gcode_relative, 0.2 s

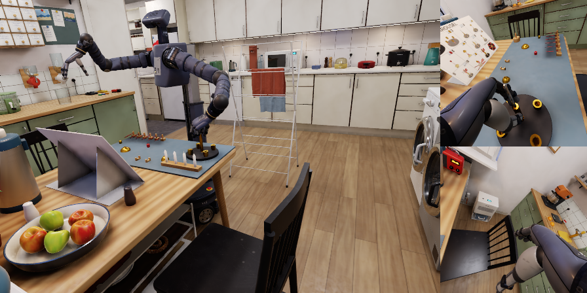R 608 -59 1187, 0 0 -100, 100 0 0, 96, tips 15 -12 123, 21 106 124, 4 106 125, -13 107 122, -28 104 102. L 164 633 870, -16 -34 -93, -91 41 0, 23, tips 15 -28 124, 24 -65 126, 6 -66 125, -10 -41 62, -21 -39 56. Base. Camera 719 1753 1270, -48 -80 -35, -84 53 -7

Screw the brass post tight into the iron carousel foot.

T2 G91 G1 X-0.8 Y0.9 Z-0.2 A0.3 B0.0 C24.3 S22.6
T2 M100 (middle) 0.0 0.4 1.0
T2 M100 (ring) 0.0 -0.7 0.9
T2 M100 (little) -0.3 -0.3 1.1
